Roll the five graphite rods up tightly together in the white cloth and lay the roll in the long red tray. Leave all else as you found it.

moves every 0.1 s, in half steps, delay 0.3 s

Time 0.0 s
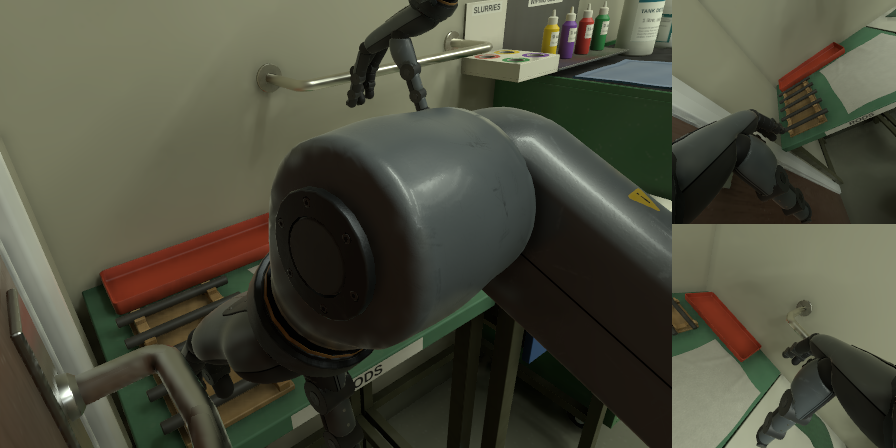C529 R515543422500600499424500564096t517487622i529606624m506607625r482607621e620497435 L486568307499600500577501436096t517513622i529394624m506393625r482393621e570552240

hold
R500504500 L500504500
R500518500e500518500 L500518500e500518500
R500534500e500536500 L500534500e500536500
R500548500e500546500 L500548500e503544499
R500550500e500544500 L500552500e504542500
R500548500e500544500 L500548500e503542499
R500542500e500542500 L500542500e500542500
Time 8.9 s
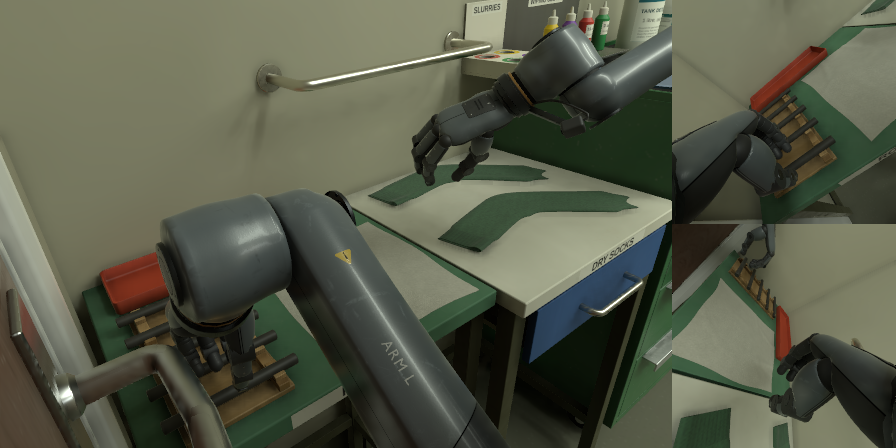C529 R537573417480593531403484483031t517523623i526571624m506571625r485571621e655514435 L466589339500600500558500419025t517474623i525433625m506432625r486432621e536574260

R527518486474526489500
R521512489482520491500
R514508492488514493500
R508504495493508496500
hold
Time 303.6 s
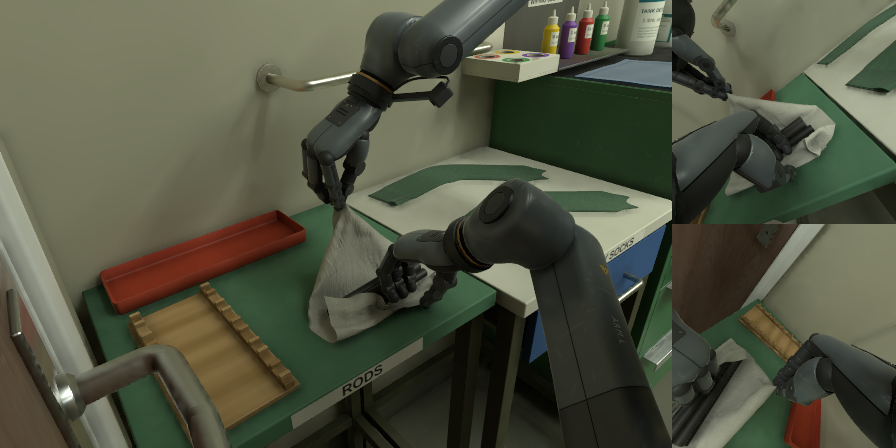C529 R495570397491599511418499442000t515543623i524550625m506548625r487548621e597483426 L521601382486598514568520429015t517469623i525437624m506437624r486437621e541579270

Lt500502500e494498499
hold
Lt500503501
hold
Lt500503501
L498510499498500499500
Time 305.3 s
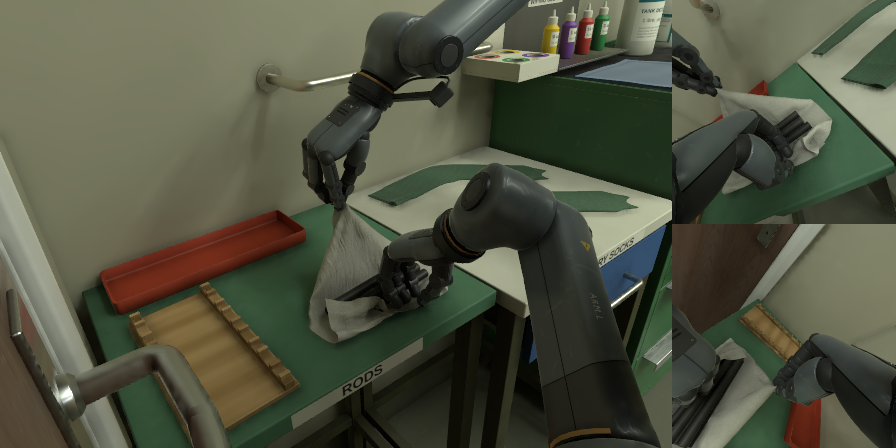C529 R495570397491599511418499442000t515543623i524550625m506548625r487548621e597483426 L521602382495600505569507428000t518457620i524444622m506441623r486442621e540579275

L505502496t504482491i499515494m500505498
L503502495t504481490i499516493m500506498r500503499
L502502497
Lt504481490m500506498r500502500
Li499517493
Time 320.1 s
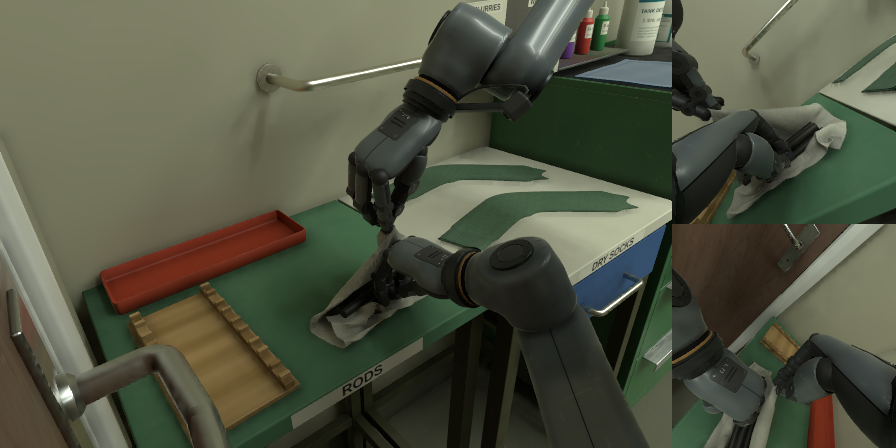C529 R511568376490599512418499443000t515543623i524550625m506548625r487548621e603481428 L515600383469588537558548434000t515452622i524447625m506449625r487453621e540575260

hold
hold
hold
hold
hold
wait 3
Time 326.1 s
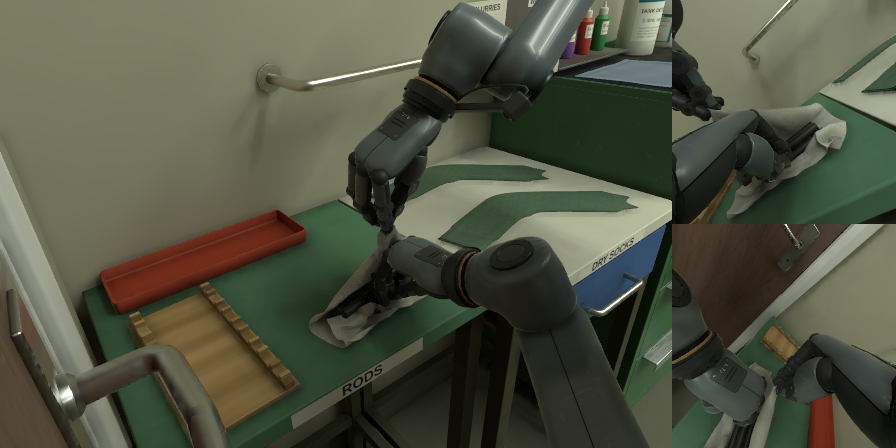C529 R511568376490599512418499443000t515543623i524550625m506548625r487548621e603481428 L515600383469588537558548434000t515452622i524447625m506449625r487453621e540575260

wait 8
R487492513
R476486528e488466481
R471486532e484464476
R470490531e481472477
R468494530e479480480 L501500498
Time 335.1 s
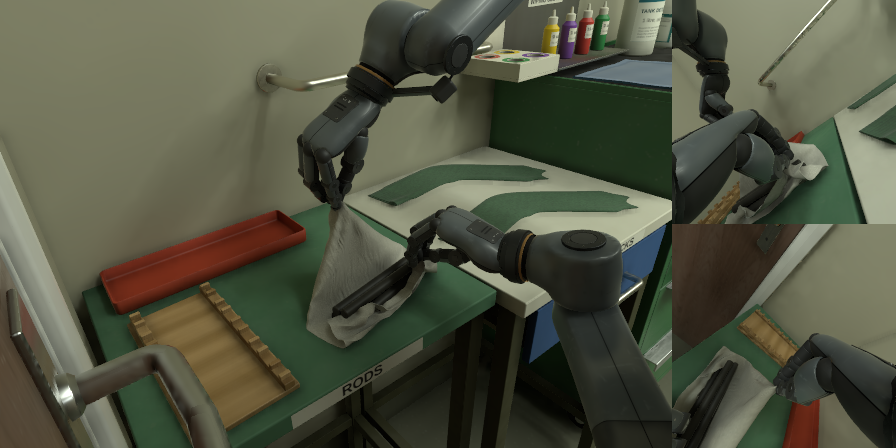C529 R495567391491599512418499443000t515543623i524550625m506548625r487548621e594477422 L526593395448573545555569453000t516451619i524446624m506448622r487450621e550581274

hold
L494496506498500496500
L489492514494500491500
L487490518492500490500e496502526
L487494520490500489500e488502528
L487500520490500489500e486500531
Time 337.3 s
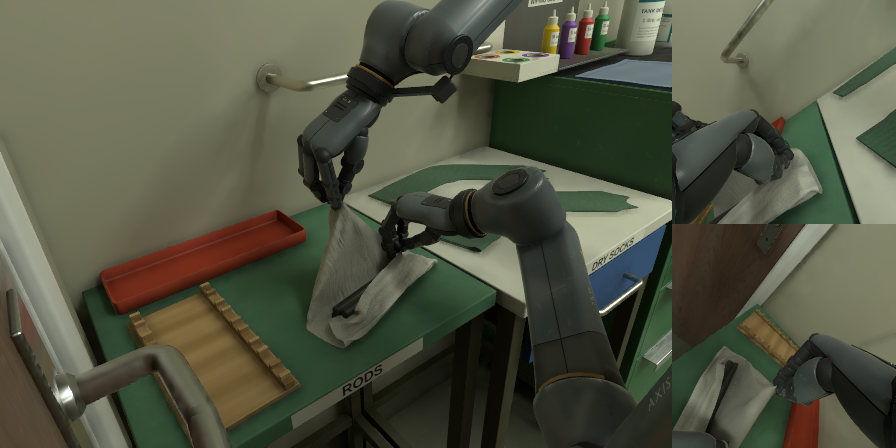C529 R495567391491599512418499443000t515543623i524550625m506548625r487548621e594477422 L520597407467590528569544442000t516451619i524446624m506448622r487450621e542580291

L497510512e481494512
L500506507498502499500e480494509
L500506504e481494507
L499502502499500497500e488496504
hold
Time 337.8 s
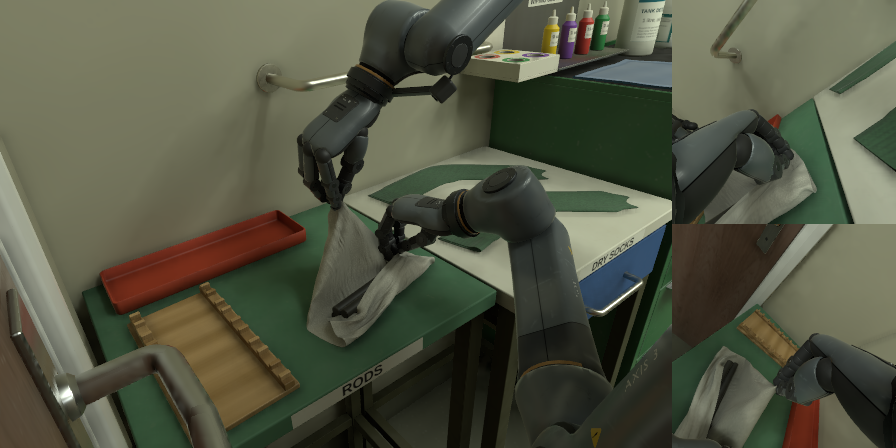C529 R495567391491599512418499443000t515543623i524550625m506548625r487548621e594477422 L519599410469592526570540441000t516451619i524446624m506448622r487450621e537579295

L500500500
hold
hold
hold
hold
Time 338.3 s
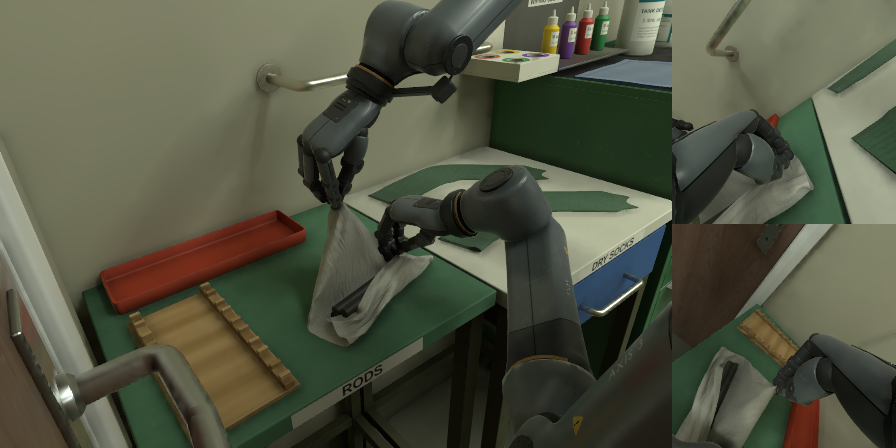C529 R495567391491599512418499443000t515543623i524550625m506548625r487548621e594477422 L519600410471592526570539440000t516451619i524446624m506448622r487450621e536578295

hold
R501500503 L503500499
R503502507 L503502499t505478488
R503502507 L502500501t504485493i499514494m500503499r500498500
R502502504 Lt502501501i500503499m500498501r499494500
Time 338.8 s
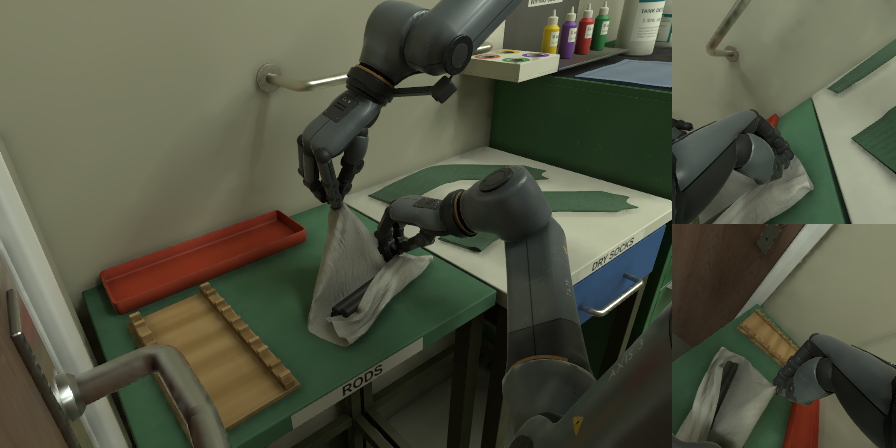C529 R495567391491599512418499443000t515543623i524550625m506548625r487548621e594477422 L519600410471592526570539440000t516451619i524446624m506448622r487450621e536578295

R502502504 L498496503t501513504i500495501m500493502r499492500e492498505
R502502504 L496494502i500496500m500495501e484494507
R501502503 L496492502t500513502i501493500m500493501r499493500e487496506
L499492502e495498504
L500490500
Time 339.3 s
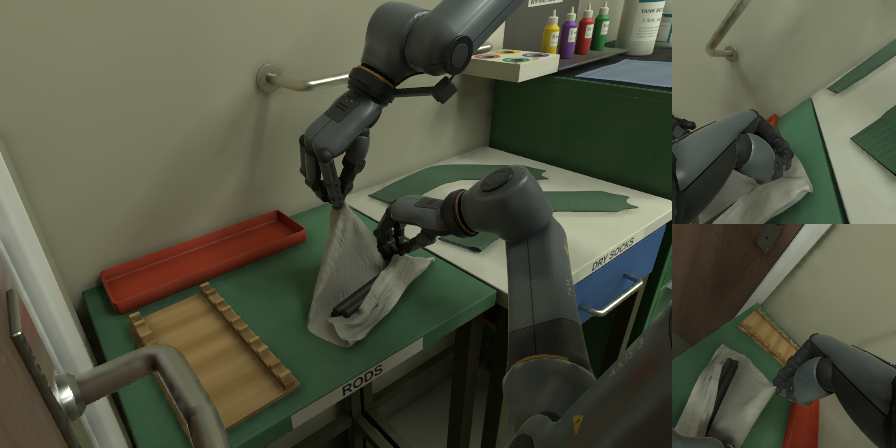C529 R495567392491599512418499443000t515543623i524550625m506548625r487548621e595478423 L519600410471592526570539440000t517456621i524445624m506445624r487444621e536578295

L503486499501500503500
L503484499
R498500499 L504482498502500504500
R499498497 L505478496
R499498495 L504478493503500502500
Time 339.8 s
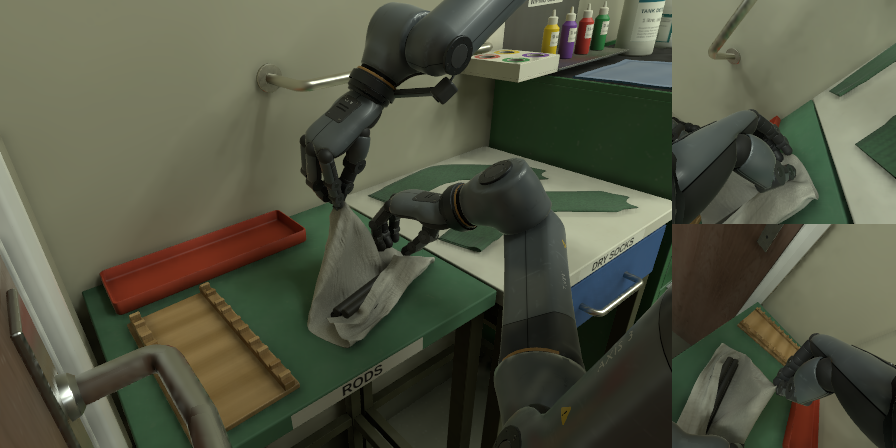C529 R495568393491599512418499443000t515543623i524550625m506548625r487548621e595478423 L518597411470592526570539440014t516468623i525438624m506438625r486438621e534578296

R499498495 L506474490504500505500
R498498496 L507474485504500505500
R498496496 L509476477504500505500
L511478467
R499498497 L512480453502500504500
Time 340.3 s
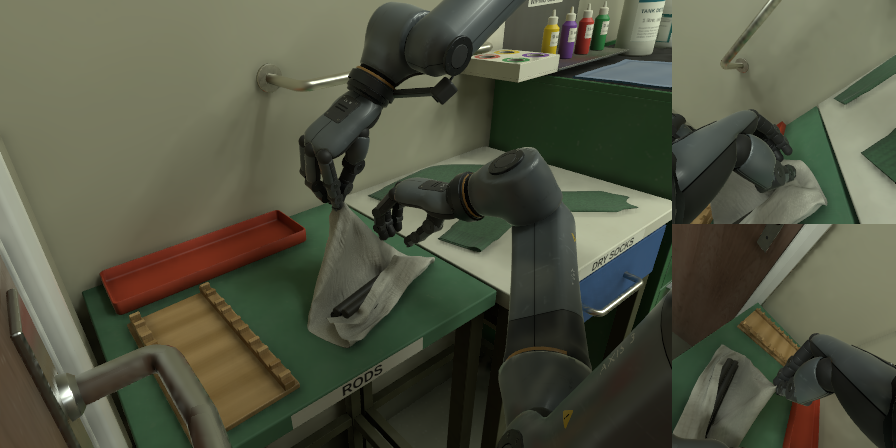C529 R495567392491599512418499443000t515543623i524550625m506548625r487548621e595478423 L520591409467590528569543441014t516468623i525438624m506438625r486438621e534578295

R499498497 L511482448504500505500e495500455
L506490464
hold
hold
hold
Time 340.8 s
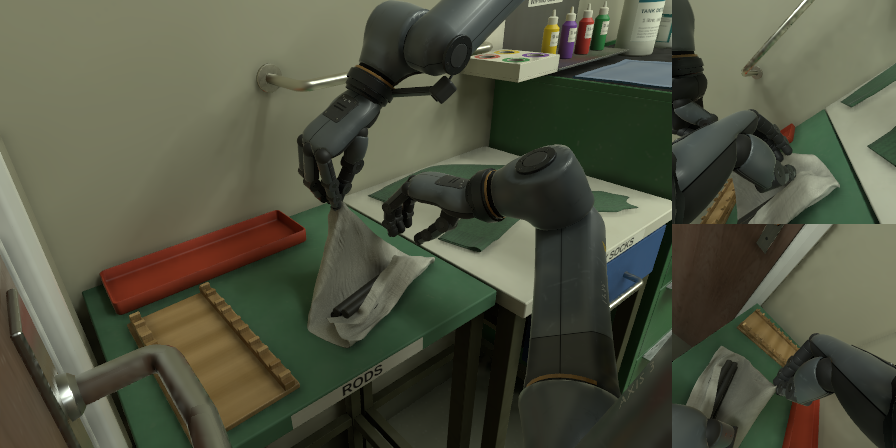C529 R495567391491599512418499443000t515543623i524550625m506548625r487548621e594478422 L523585398464588532566548443014t516468623i525438624m506438625r486438621e534578285

L491498476498498499500t500503500i500497500m500497500r500497500
L482496449496496495500t500509500i501492500m500491500r499491500
L473496437496494495500t500513500i501488500m500487500r499490500
L469494439496494495500r499491500
L466496444494496494500e489486449
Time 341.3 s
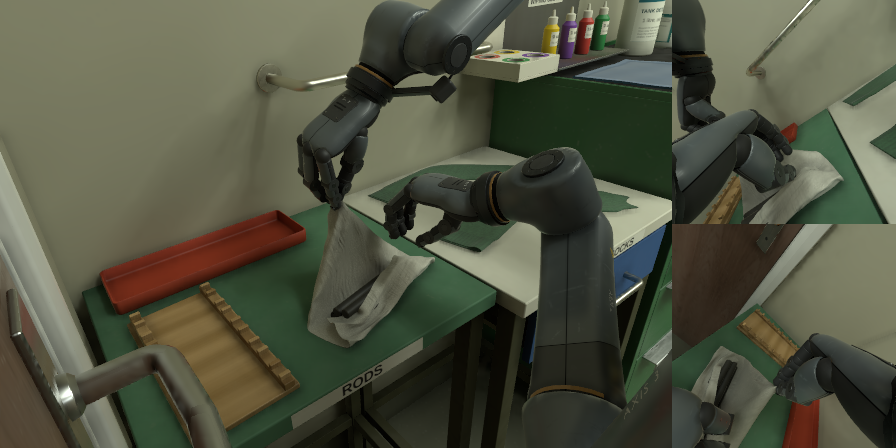C529 R495567391491599512418499443000t515543623i524550625m506548625r487548621e594478422 L521585395464588530567547443017t516470623i525436624m506437625r486436621e534578281

L462498447494496494500t500501500i500499500m500499500r500498500e485484451
L455500447495494492500t500505500i500495500m500495500r499495500e487484452
L447500449494494491500t500510500i501490500m500490500r499489500e489482453
L441500450494494491500t500515500i501486500m500486500r499486500e489480456
R501500498 L442500453494494491500e487480459
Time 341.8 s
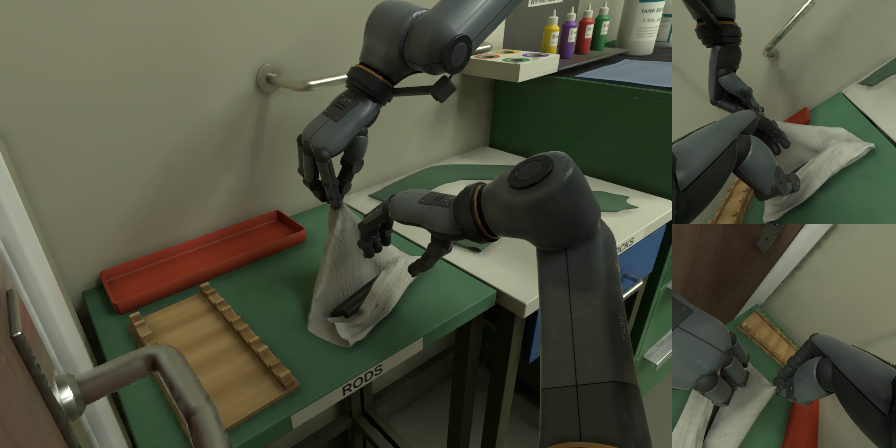C529 R495567391491599512418499443000t515543623i524550625m506548625r487548621e594478422 L513584379468591525572541444040t516481623i526425624m506425625r485425621e531575266

R509500494 L443500456494494491500
R516498486e504476490 L443500458493494493500t501500500i500500501m500500499r500500499
R526496476501500503500e505462484 L446500462493494493500t500503500i500496500m500496500r500496500
R534496467502500504500e512464488 L450500467494492491500t500503500
R538500465503500502500e519490507 L455502470494492491500
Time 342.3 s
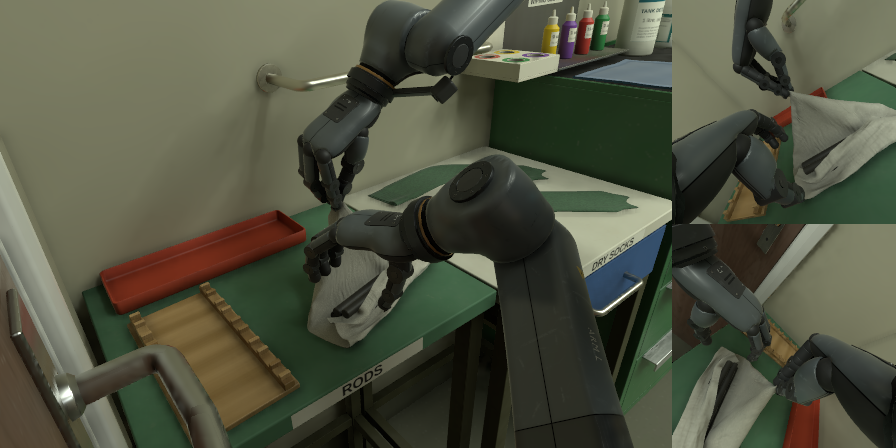C529 R496567390491599512418499443000t515543623i524550625m506548625r487548621e595475421 L498584366475595518578531446070t516496623i527411625m506410625r484411621e528569256

R539504467503500502500e525516525 L461506476494492491500
R537508471505500503500 L475504487496494495500
R533510469505500503500
R532512470505500503500
R529514471507500504500
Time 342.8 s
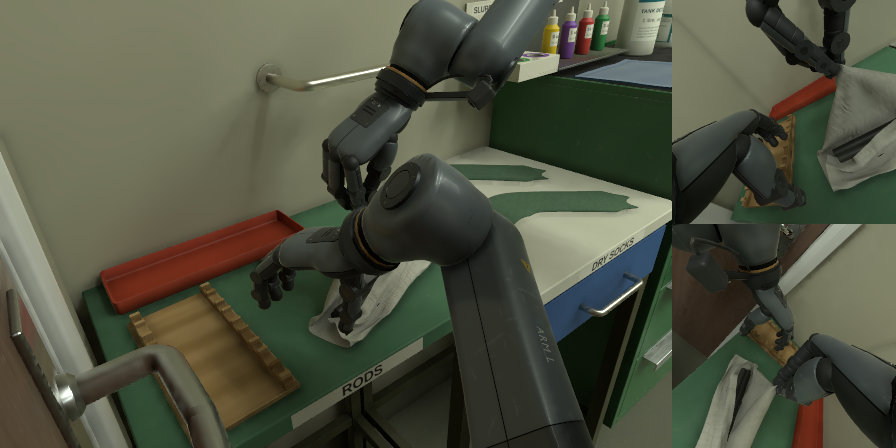C529 R505567382489598515418499443000t515543623i524550625m506548625r487548621e600475424 L486585358482598512584522450076t516499623i528407625m506407625r483407621e526567253

R529518471507500504500
R528522473506500506500
R528526473506500506500
R528530473507500504500
R528534473507500504500
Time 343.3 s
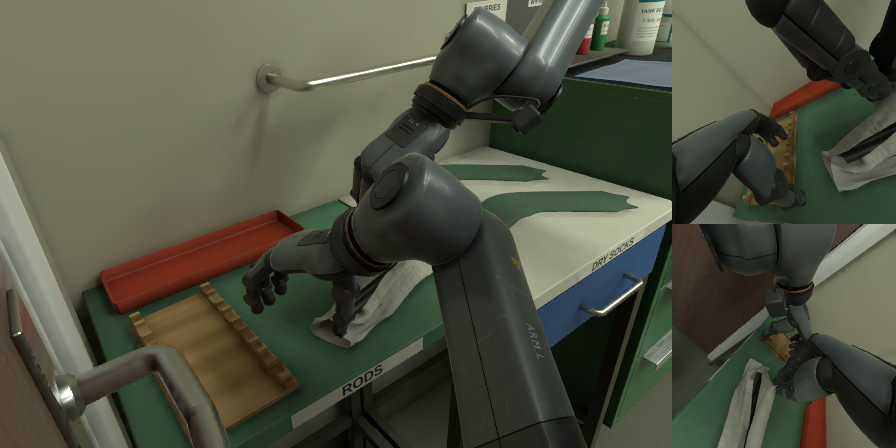C529 R512570375485597520418500443000t515543623i524551625m506548625r487548621e603483429 L485585357481598511584522450076t516499623i528407625m506407625r483407621e526567253

R527540475507500504500
R524544477507500504500
R521548480507500504500
R517546484505500503500
R512544488505500503500e490542496
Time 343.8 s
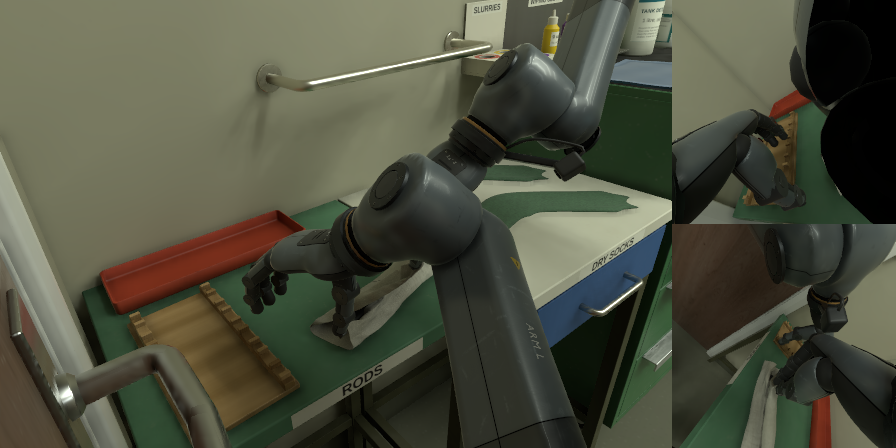C529 R520579368480594527418499443000t515543623i524551625m506548625r487548621e603499432 L485585357481598511584522450076t516499623i528407625m506407625r483407621e526567253

R509542494505500503500e493536496
R508540495503500502500e498532499
R503532499
R502528501
R499518502
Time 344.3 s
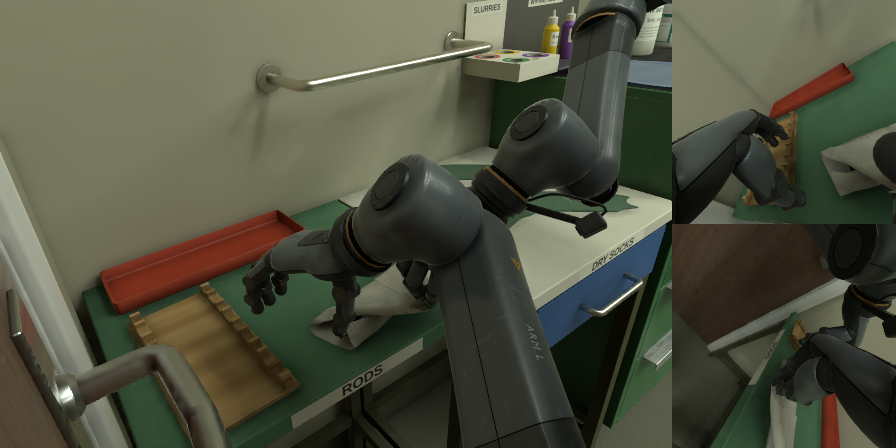C529 R524590365478593531418499443000t515543623i524551625m506548625r487548621e602508432 L485585357481598511584522450076t516499623i528407625m506407625r483407621e526567253

R498516503
hold
hold
hold
hold
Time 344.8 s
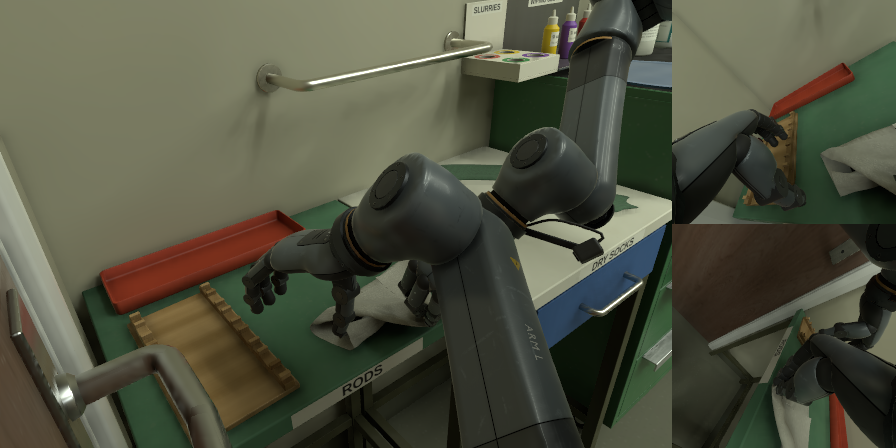C529 R524597365477592531418499443000t515543623i524551625m506548625r487548621e602514431 L485585357481598511584522450076t516499623i528407625m506407625r483407621e526568253

R501490498
R502480497
R502470497
R500466500
R496462502497500498500
R491458506493500496500e502450504
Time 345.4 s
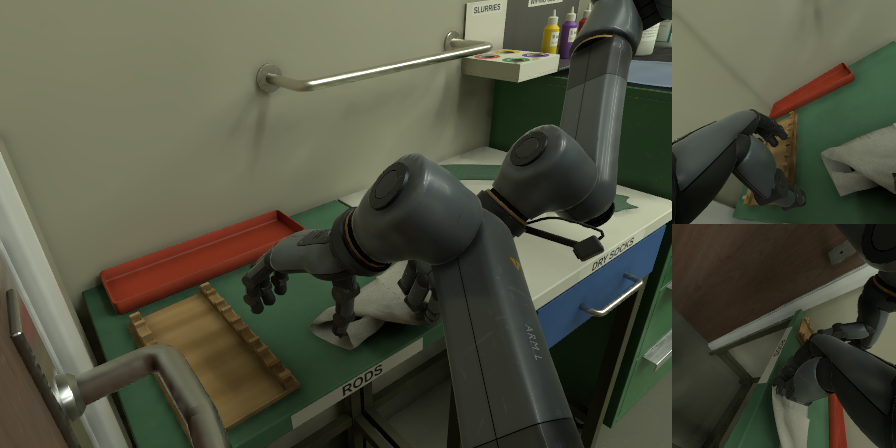C529 R524594365477592531418499443000t515543623i524551625m506548625r487548621e602511432 L485585357481598511584522450076t516499623i528407625m506407625r483407621e526568253

R487454511491500495500
R483452516491500495500
R481454519491500495500
R476454523494500494500
R472458527493500493500
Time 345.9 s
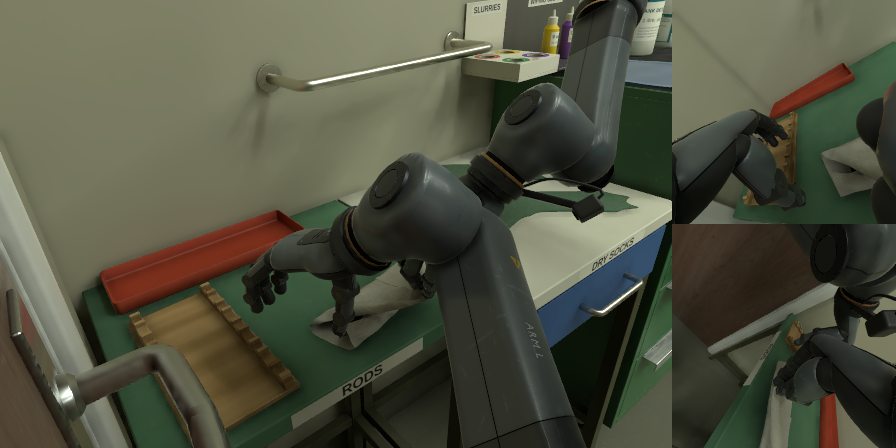C529 R522584366480594527418499443000t515543623i524551625m506548625r487548621e603499432 L485585357481598511584522450076t516499623i528407625m506407625r483407621e526567253

R471462529491500495500
R471466529491500495500
R471472529493500496500
R472478527493500496500e489452479
R472482527493500496500e483450473
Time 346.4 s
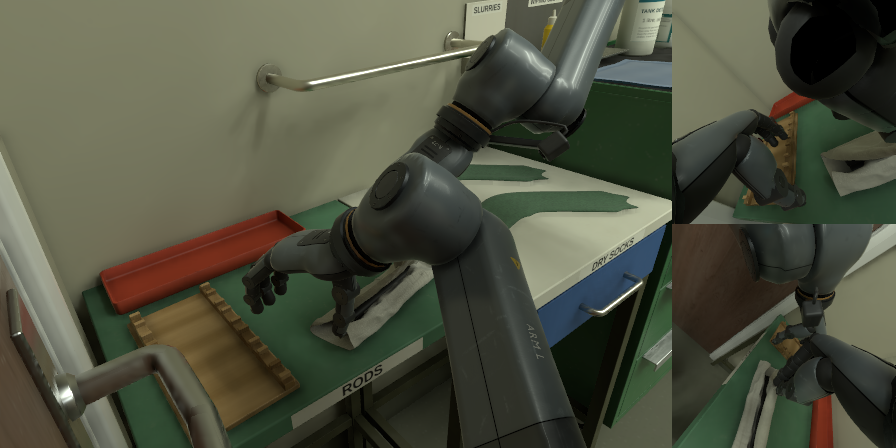C529 R515573373485597520418499443000t515543623i524550625m506548625r487548621e604486430 L485585357481598511584522450076t516499623i528407625m506407625r483407621e526567253

R469484528493500496500e480454471
R468488530494500494500e474454465
R468490530494500494500e467450454
R469490528493500496500e469456455
R480494518e481478474
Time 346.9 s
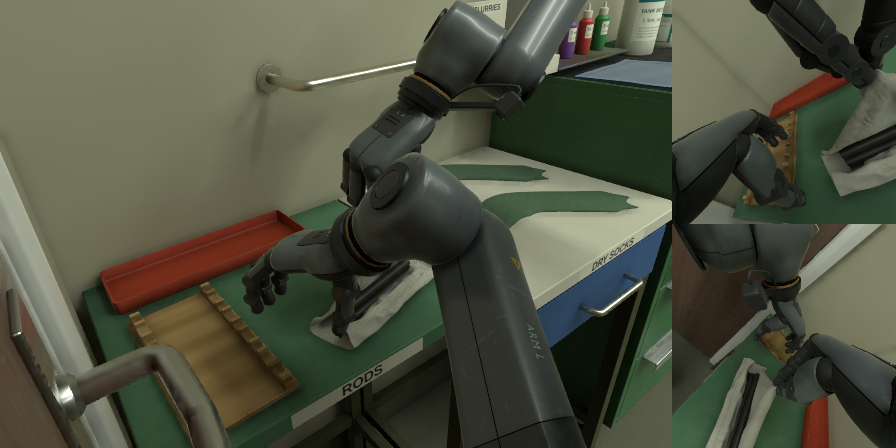C529 R508568379489598514418499442000t515543623i524550625m506548625r487548621e601476425 L485585357481598511584522450076t516499623i528407625m506407625r483407621e526567253

Re494494491
R501500503
hold
hold
hold
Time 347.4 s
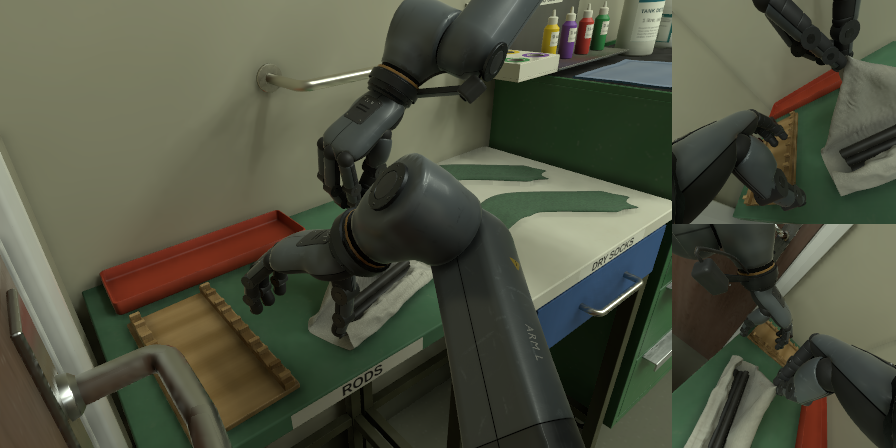C529 R502566384492599510418499442000t515543623i524550625m506548625r487548621e595467417 L485585357481598511584522450076t516499623i528407625m506407625r483407621e526567253

hold
hold
hold
hold
hold
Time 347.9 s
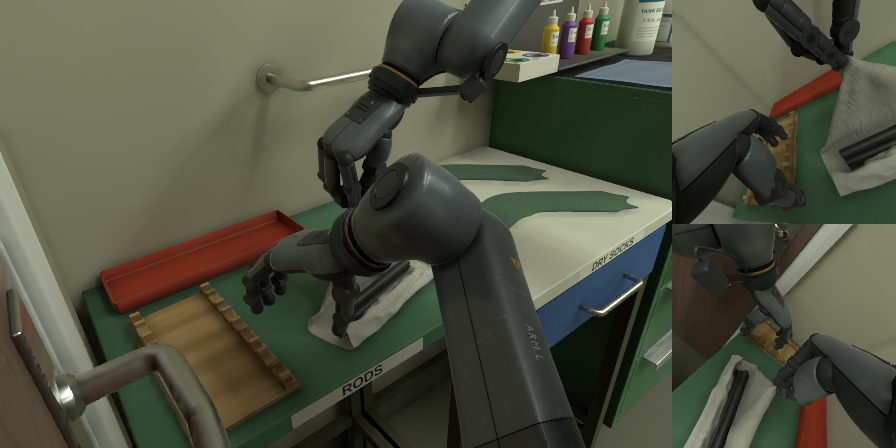C529 R502566385492599510418499443000t515543623i524550625m506548625r487548621e595467417 L485585357481598511584522450076t516499623i528407625m506407625r483407621e526567253

hold
hold
hold
R501500498
R511504490503500502500e506504509
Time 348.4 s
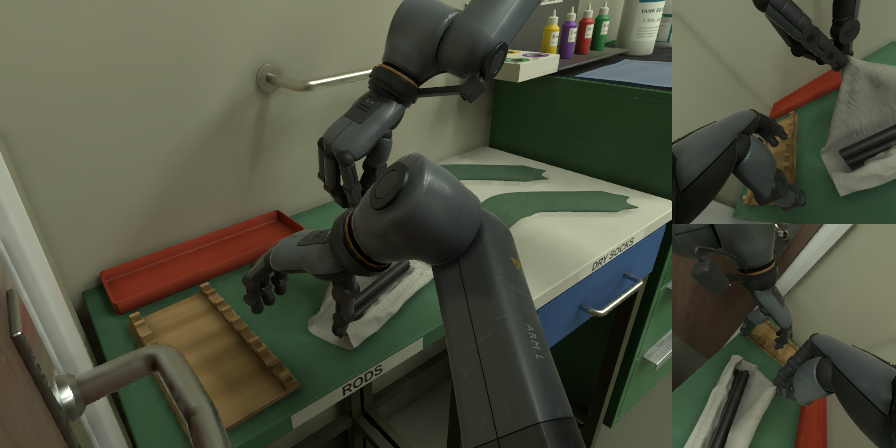C529 R502566385492599510418499443000t515543623i524550625m506548625r487548621e595467417 L485585357481598511584522450076t516499623i528407625m506407625r483407621e526567253

R525510478505500503500e520524529
R534514471505500503500
R535518470506500506500
R534520467509500508500
R536524464509500508500
R536526464510500506500
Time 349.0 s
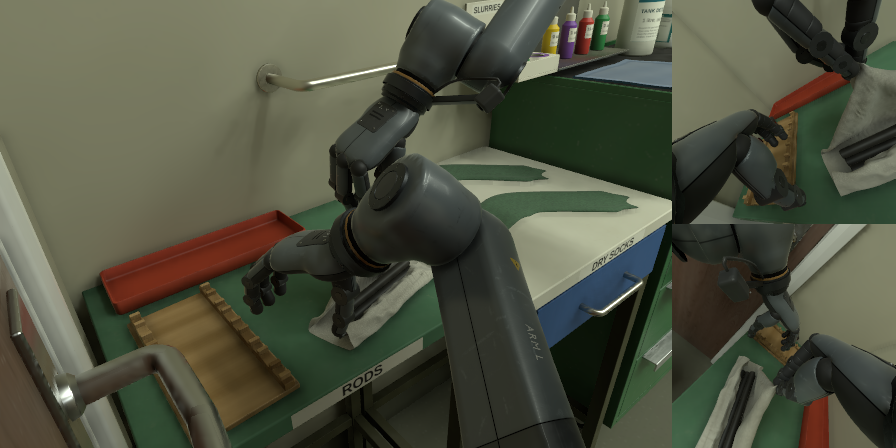C529 R507568380490599514418500442000t515543623i524550625m506548625r487548621e600476425 L485585357481598511584522450076t516499623i528407625m506407625r483407621e526567253

R535528465510500506500
R530532469507500507500
R527536472507500507500
R525540475507500504500 L500500500
R524544477507498504500
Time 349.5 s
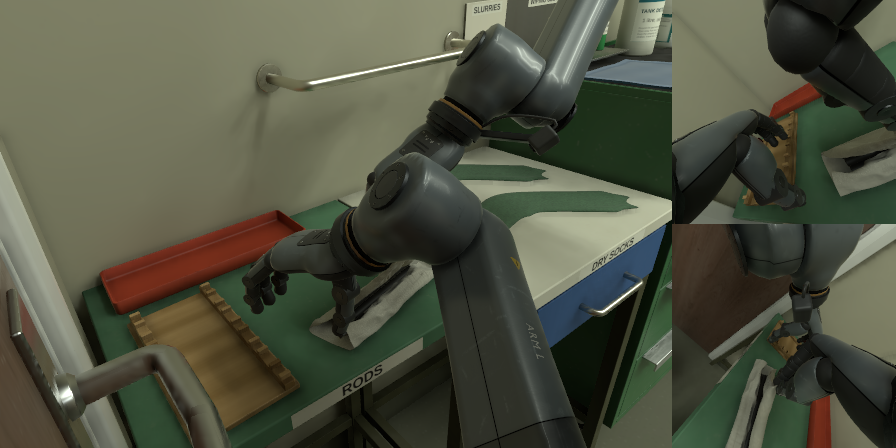C529 R516574372484596522418499443000t515543623i524551625m506548625r487548621e603488431 L485585357481598511584522450076t516499623i528407625m506407625r483407621e526567253

R518546483507498504500
R515544488505500503500e491540499
R512542491503500502500
R509540494503500502500
R504538498
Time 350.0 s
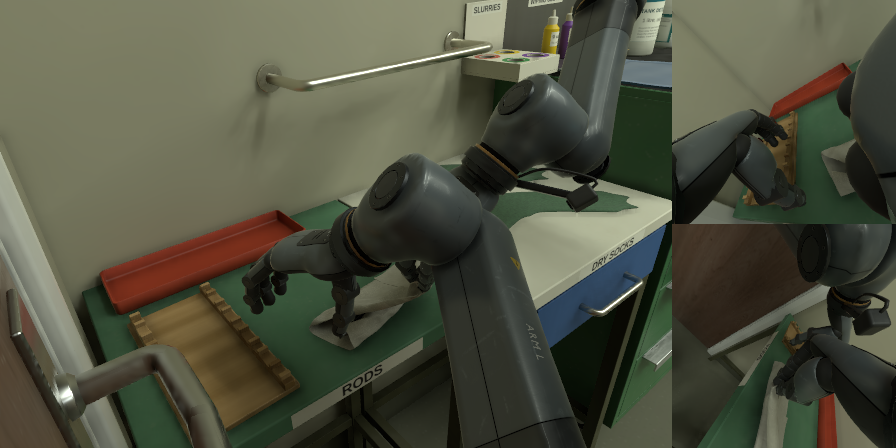C529 R522585366479594528418499442000t515543623i524551625m506548625r487548621e603503432 L485585357481598511584522450076t516499623i528407625m506407625r483407621e526567253

R501532503
R498528503
R494522506
R494514506
R497506505
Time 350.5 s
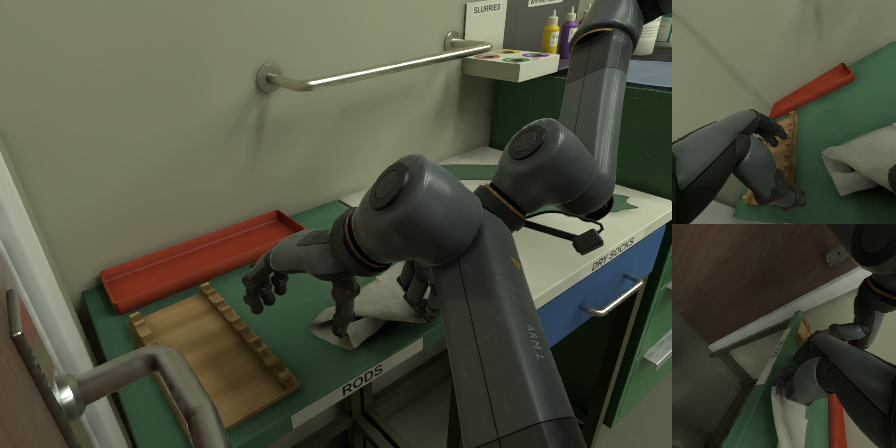C529 R523595365478593530418499443000t515543623i524551625m506548625r487548621e602512431 L485585357481598511584522450076t516499623i528407625m506407625r483407621e526567253

hold
hold
hold
Rt506529484i498480490m500491494r500501500
Rt504514493i499494497m500499497r499506500
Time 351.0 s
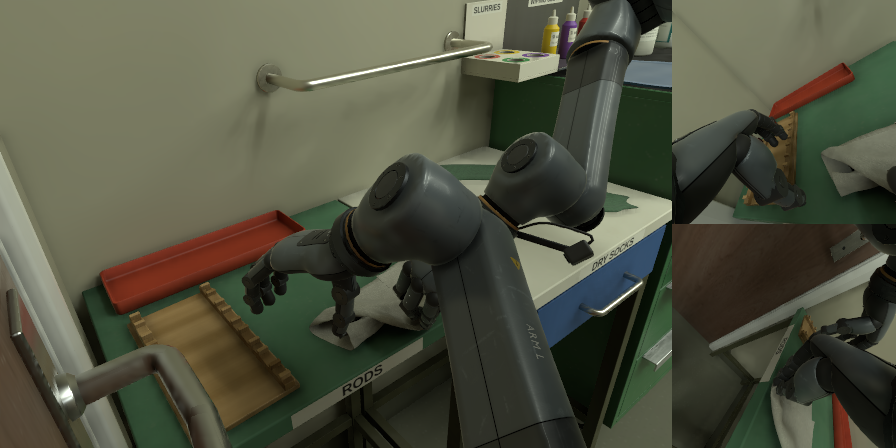C529 R522598366478593530418499442000t515543623i524551625m506548625r487548621e602514431 L485585357481598511584522450076t516499623i528407625m506407625r483407621e526567253

Rt502497499i500504499m500507499r499510500
Rt502491501i501510501m500509500r499511500
Rt502490501i501508499r499506500
Rt501492501
Rt500498501i500501500m500502500
Rt500499501m500502500r500501500
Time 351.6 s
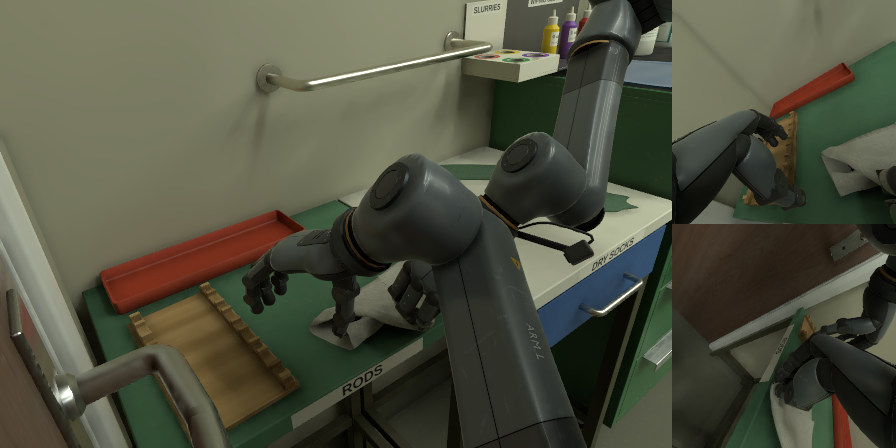C529 R522598366478593530418499442005t517537623i525559625m506557625r486559621e602514431 L485585357481598511584522450076t516499623i528407625m506407625r483407621e526567253

Rt500498500i500502500m500504500r500504500
hold
hold
Rr500501500
Rt500496500i500504500m500504500r500504500
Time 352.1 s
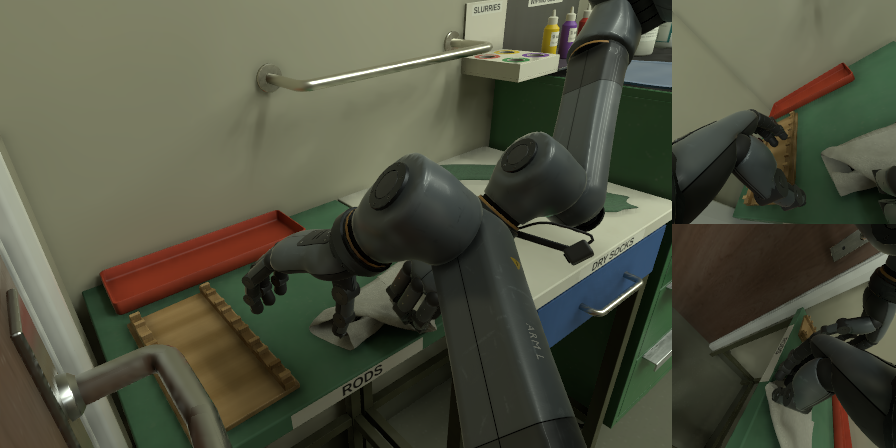C529 R522598366478593530418499442012t517533624i525561625m506561625r486561621e602514431 L485585357481598511584522450076t516499623i528407625m506407625r483407621e526567253

hold
hold
hold
R500494500498500499500
R499484502497500498500
R499472506493500496500
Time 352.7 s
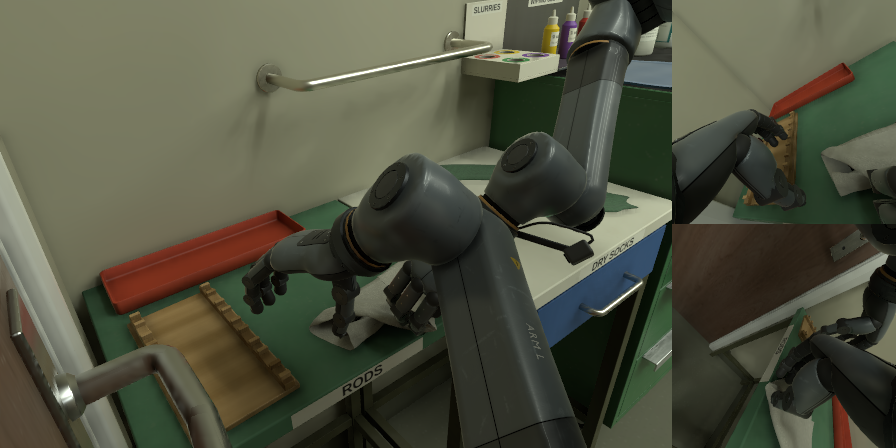C529 R522598366478593530418499442021t517528624i525565624m506566625r486566621e602514431 L485585357481598511584522450076t516499623i528407625m506407625r483407621e526567253

R499462509490500494500e507452507
R500466507491500495500
R501484503496500495500
hold
R500500500500500500500
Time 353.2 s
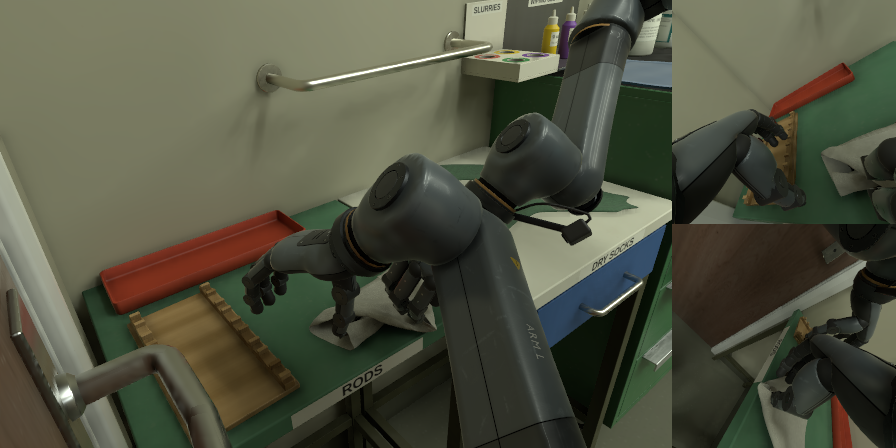C529 R522592367481595525418498442021t517528624i525566624m506566625r486566621e603506432 L485585357481598511584522450076t516499623i528407625m506407625r483407621e526567253

hold
hold
R501496510498510499500t500494500i501506500m500506500r499506500
R504488524495524497500t500488500i501512500m500512500r499511500
R507484535492532498500t500484500i501516500m500516500r499512500
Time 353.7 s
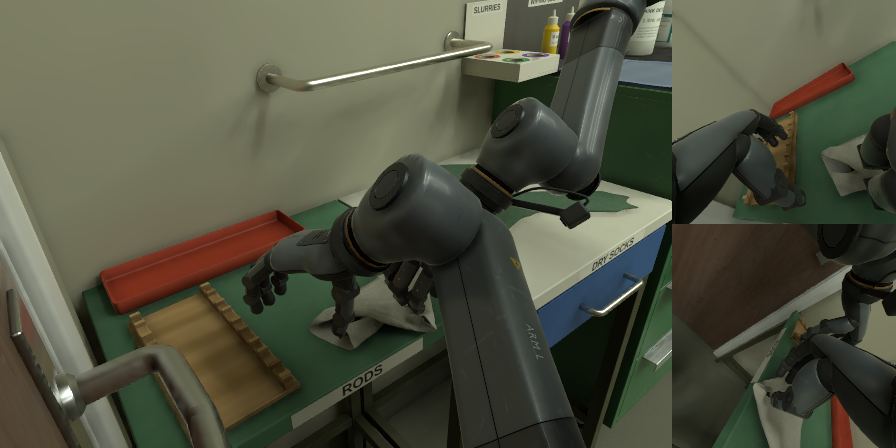C529 R523591367482596524418499442021t517528624i525566624m506566625r486566621e603505432 L485585357481598511584522450076t516499623i528407625m506407625r483407621e526567253

R509484536492534498500r499511500
R509486536492534498500 L503500502t500503500i500498500m500498500r500498500
R507488535492534498500 L503504507499502497500
R507490535491534499500e521498508 L507506511498502496500
R507492535493534500500t500501500i500499500m500499500r500499500 L513506517496504495500
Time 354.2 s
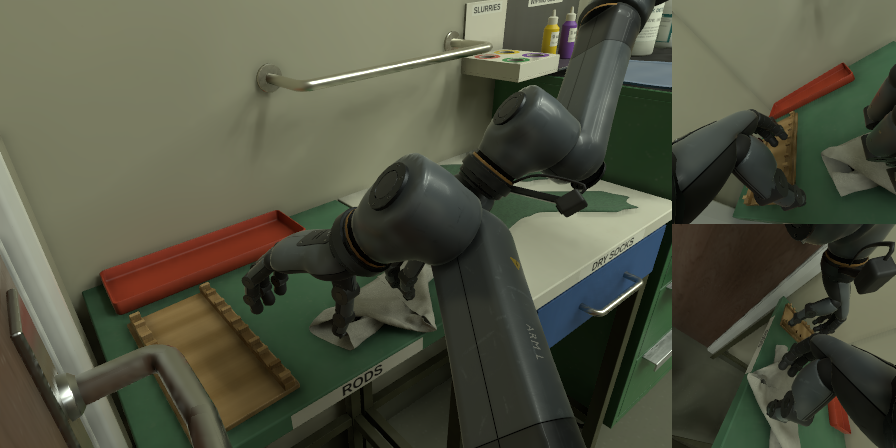C529 R524588374489597522408498461052t517513624i527581624m506581625r485579621e608505434 L485585357481598511584522450076t516499623i528407625m506407625r483407621e526567253

R507494535493534500500t500495500i500504500m500504500r500505500 L515508521497506493500
R505498534493532500500t500489500i501510500m500510500r499510500 L514508520497504493500
R505500534492532502500t500489500i501511500m500511500r499511500 L511508516496504495500
R504500535493534503500 L511508513496504495500
R503500533493534503500 L511506513496504495500
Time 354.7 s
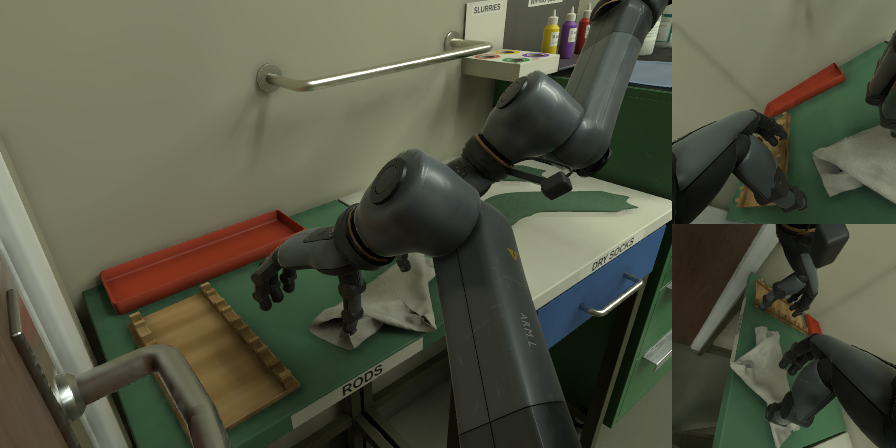C529 R526586384497599516400497495060t516509624i527585624m506585625r484585621e615506436 L488587361486599509583517447080t516502623i528405625m506405625r483405621e525568258

R503502533493532503500e511508502 L509506512498504496500
R503504533492532505500e509508501 L508508510498504496500
R503506533494532506500 L508506510498502496500
R503506533494532506500 L508506510498502496500
R503508533497532505500 L508506510498504496500
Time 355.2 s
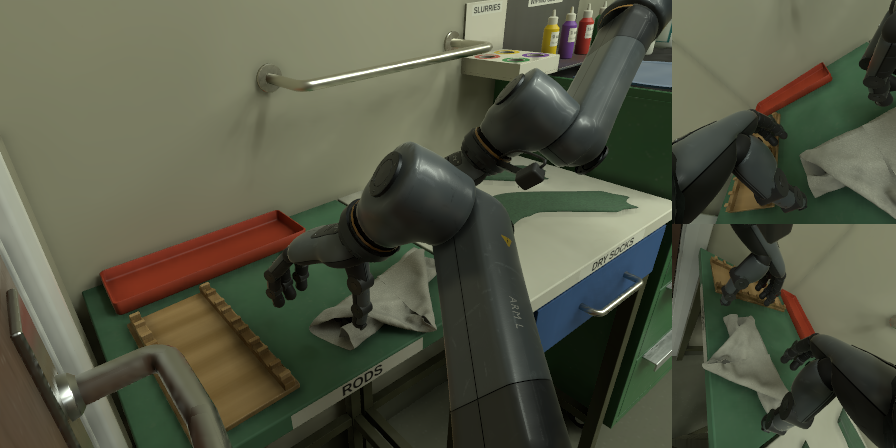C529 R527586392498599510403496523078t516500624i528594624m506594625r483594621e618509437 L491589365490599507582512444081t516502623i528405625m506405625r483405621e524569261

R501510533497532505500 L506504506
R500512531496532507500
R501508522497524505500 L500500500
hold
hold
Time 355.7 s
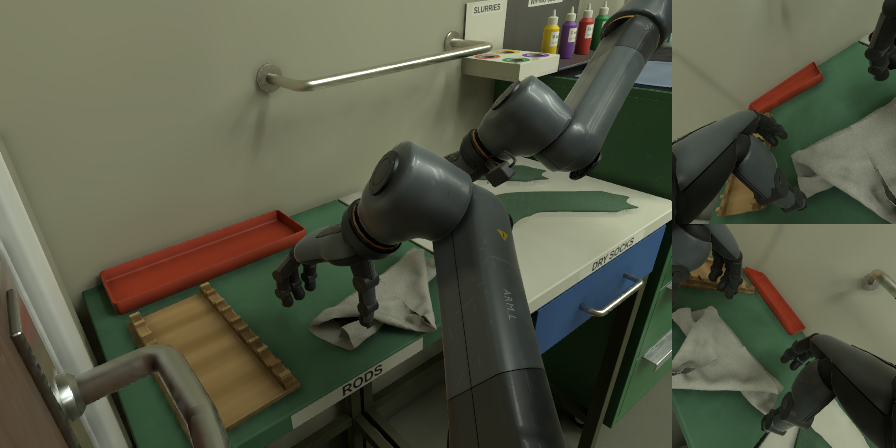C529 R527588401496600506414493551078t516499624i528594624m506594625r483594621e621513437 L493590367493600505581508442081t516502623i528405625m506405625r483405621e523570264

R500504500 L500502500
R498516499498504499500e489502498 L500516500499502497500t501501500i500499500m500499500r500499500
R499530497498506496500 L500530500496506495500
R499534497498506496500 L500536500496506495500
R501532498498506496500 L502532501498504496500
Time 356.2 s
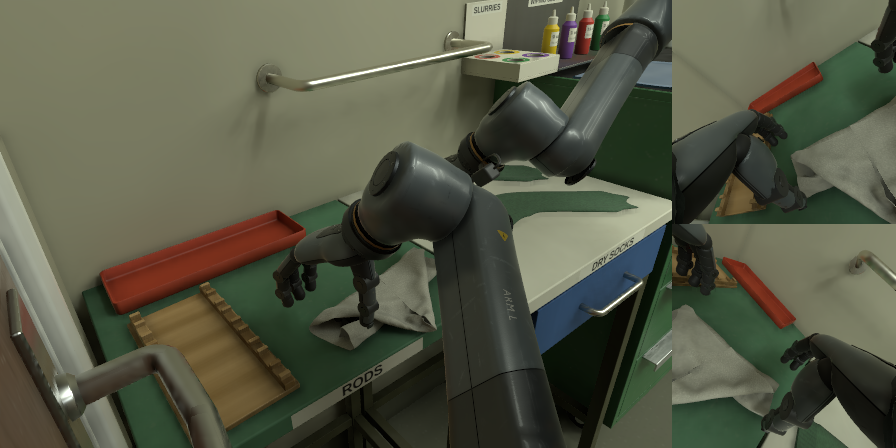C529 R527589403494600505420492560078t516499624i528594624m506594625r483594621e621516437 L493591367493600505581508442081t516502623i528405625m506405625r483405621e523570264

R502530501498506496500 L502528501498504496500
R500526500 L500524500e496496495
R500522500498502499500 L500522500499502497500
R500520500498502499500 L500520500499502497500
L500512500498502499500
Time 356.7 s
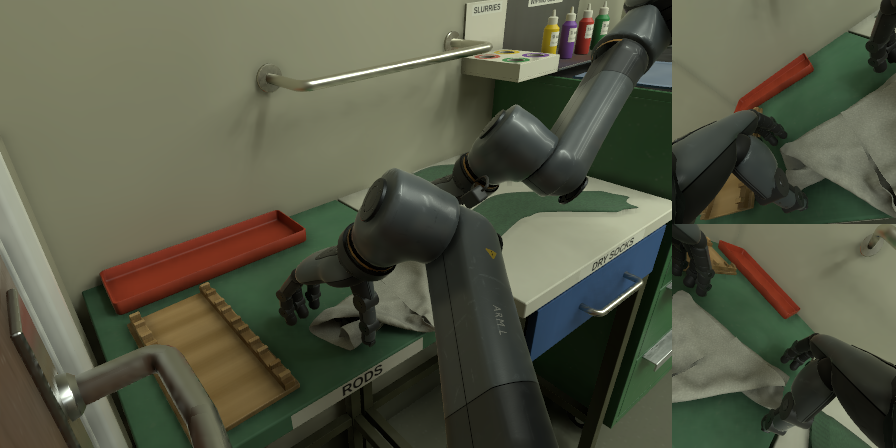C529 R527598403498600502424497565078t516499624i528594624m506594625r483594621e618520436 L493599367497600502578504438082t517503623i528405625m506404625r483405621e524570263

R500504500
hold
Lt499499500
Rt501502500i500498500m500498500r500498500 L501504498t499498500i500501500r500501500
Rt501504501i500496501m500499500 Lm500501500
